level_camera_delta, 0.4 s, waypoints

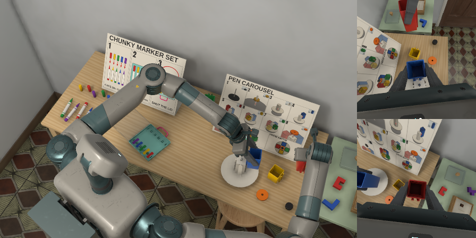R 455 1573 812, 6 92 39, 99 0 -14, 51. L 262 1609 842, 49 87 -10, -19 -1 -98, 51. Base. Camera 1775, -3 84 54, 100 4 0

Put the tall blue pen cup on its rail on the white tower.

R500500501500500500490 L500551500500500500490 B499500500
